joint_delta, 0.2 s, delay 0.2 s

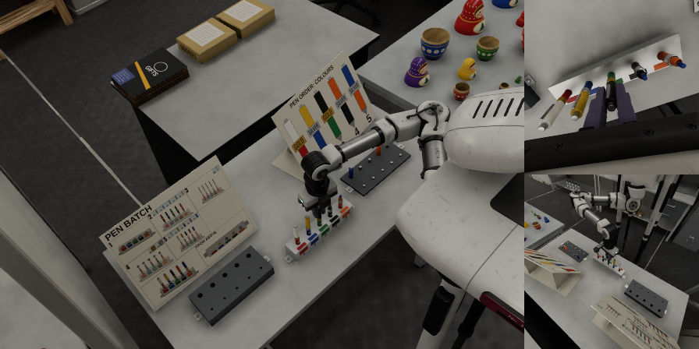R joints 57 91 -90 133 -90 90 -94, 591 55 120, 1 -1 -100, -18 -98 1, 14. Torso joints 660. Base. Camera -41 640 1362, 54 -35 -77, -66 -74 -13

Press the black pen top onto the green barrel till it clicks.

R498491477497479489499486 B500500500
